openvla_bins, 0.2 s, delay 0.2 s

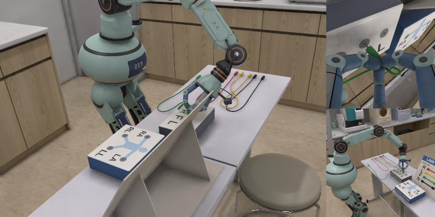R 90 4 1170, -66 75 10, -64 -48 -60, 2, tips 0 -9 130, 9 3 133, -8 2 133. Base. Camera 1417, -6 -87 -49

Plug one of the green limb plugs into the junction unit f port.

128 128 128 128 128 128 0 128 128 128 128 128 128 128 128 128 128 128 128
